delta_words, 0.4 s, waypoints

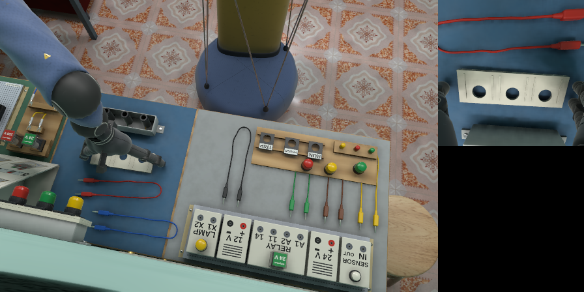R -290 933 308, -1 100 0, -99 -1 16, 152, tips 0 -110 165, 15 108 167, -15 108 167. Base. Camera 949, -2 94 34, 100 2 0

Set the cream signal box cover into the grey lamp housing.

R down 3 tipaway 0t500500500i500500499m500500499 B500500500
